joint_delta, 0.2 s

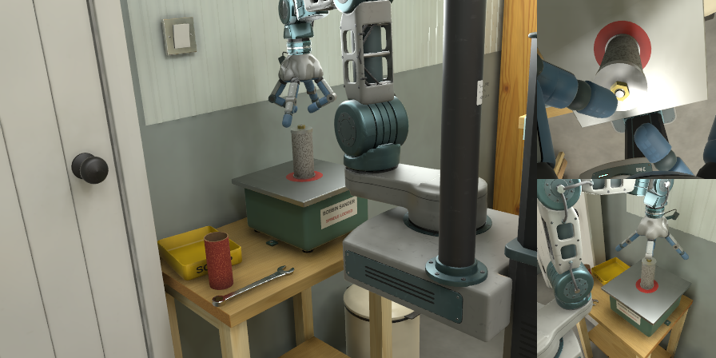R joints -5 22 -5 108 0 76 134, 515 -71 303, 0 0 -100, -87 -49 0, 26, tips 0 -23 127, 124 0 138, 0 23 128, -124 0 138. Torso joints 542. Camera -452 820 566, 75 -59 -30, -64 -77 -8

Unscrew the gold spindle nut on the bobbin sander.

R499499502508500490497500t500500500i500500500m500500500r500500500
